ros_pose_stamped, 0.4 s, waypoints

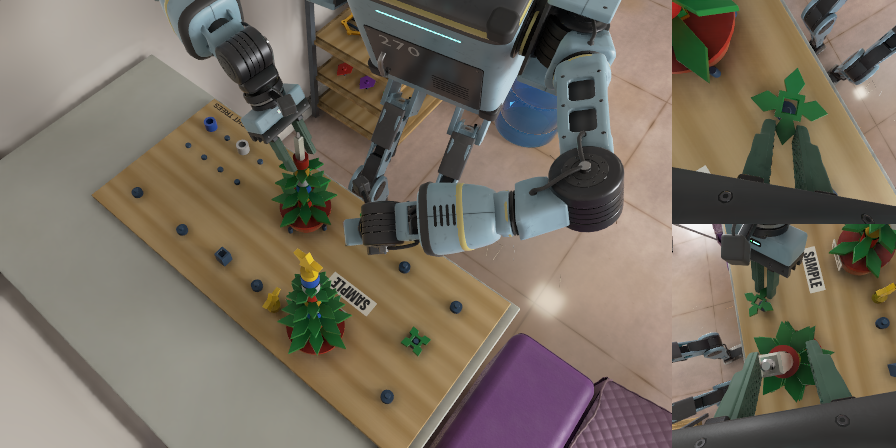R 443 -87 225, 8 50 -86, 99 -17 -1, 43. L 440 65 62, -33 -26 -91, -61 80 -1, 18. Base. Camera 924 277 1007, -43 -26 -86, -51 86 -1
right_pose: {position: {x: 0.4429, y: -0.0867, z: 0.2252}, orientation: {x: -0.739, y: -0.621, z: -0.197, w: 0.170}}
right_gripper: {position: 0.0428}
left_pose: {position: {x: 0.4403, y: 0.0649, z: 0.0618}, orientation: {x: 0.311, y: -0.926, z: 0.072, w: 0.201}}
left_gripper: {position: 0.0181}
base: {forward: 0.0000, left: 0.0000, turn_left: 0.000}

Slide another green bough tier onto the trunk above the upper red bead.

right_pose: {position: {x: 0.4410, y: -0.0935, z: 0.2321}, orientation: {x: -0.736, y: -0.625, z: -0.197, w: 0.171}}
right_gripper: {position: 0.0426}
left_pose: {position: {x: 0.4205, y: 0.0492, z: 0.1545}, orientation: {x: 0.421, y: -0.881, z: 0.096, w: 0.193}}
left_gripper: {position: 0.0082}
